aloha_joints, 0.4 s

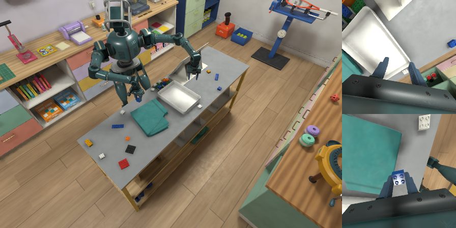R joints 99 23 -106 85 -80 78 -68, 507 -90 907, 0 1 -100, -79 -61 -1, 30. L joints 108 40 -110 51 106 -92 158, 588 389 1005, 0 -1 -100, 51 86 -1, 54. Torso joints 356. Base. Camera 1576 -363 2114, -53 29 -80, 47 88 1
[1.876, 0.705, -1.927, 0.886, 1.856, -1.602, 2.752, 0.49, 1.732, 0.407, -1.855, 1.480, -1.395, 1.360, -1.191, 0.28, 0.356, 0.000, 0.000, 0.000]

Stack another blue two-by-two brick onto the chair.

[1.877, 0.707, -1.927, 0.888, 1.856, -1.602, 2.752, 0.49, 1.733, 0.406, -1.855, 1.480, -1.395, 1.361, -1.190, 0.20, 0.356, -0.030, 0.066, -0.057]
